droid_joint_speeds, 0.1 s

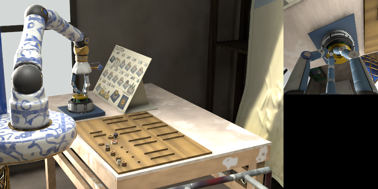R joints -86 50 -35 81 30 60 169, 291 494 107, 0 -1 -100, -55 -83 1, 18, tips 0 -17 147, 16 7 146, -14 10 146. Torso joints 532. Base. Camera 144 -1590 708, 20 94 -29, 98 -21 1

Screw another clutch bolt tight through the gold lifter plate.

[0.00, 0.00, 0.00, 0.00, 0.00, 0.00, 0.00, 0.85, 0.000, -0.010, 0.000, 0.000, 0.000, 0.000, 0.000, 0.000, 0.000, 0.000, 0.000, 0.000, 0.00]
